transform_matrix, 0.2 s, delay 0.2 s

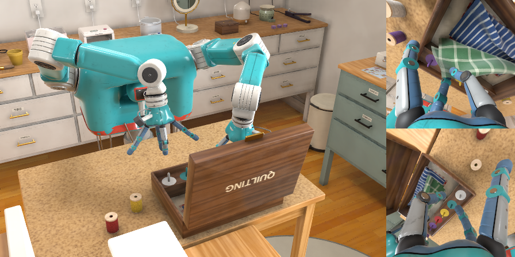R 529 -60 189, 25 2 -97, -96 11 -25, 28, tips 0 -21 123, 93 0 111, 0 21 123, -96 0 108. L 549 162 127, -20 3 -98, 97 -9 -20, 0, tips 0 6 125, 76 0 122, 0 -6 128, -75 0 122. Base. Camera 1425 -345 794, -80 33 -50, 39 92 0
right matrix: -0.105 -0.961 0.254 0.529 -0.993 0.114 0.020 -0.060 -0.049 -0.250 -0.967 0.189; gripper: 0.028; thumb: 0.000 -0.021 0.123; index: 0.093 0.000 0.111; middle: 0.000 0.021 0.123; ring: -0.096 0.000 0.108
left matrix: 0.096 0.975 -0.202 0.549 0.995 -0.092 0.028 0.162 0.009 -0.204 -0.979 0.127; gripper: 0.000; thumb: 0.000 0.006 0.125; index: 0.076 0.000 0.122; middle: 0.000 -0.006 0.128; ring: -0.075 0.000 0.122
base: 0.000 0.000 0.000

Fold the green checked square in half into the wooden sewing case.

right index: 0.096 0.000 0.108; middle: 0.000 0.022 0.124
left matrix: 0.071 0.954 -0.290 0.532 0.997 -0.072 0.007 0.157 -0.014 -0.290 -0.957 0.125; thumb: 0.000 -0.013 0.114; index: 0.075 0.000 0.122; middle: 0.000 0.022 0.111; ring: -0.076 0.000 0.122
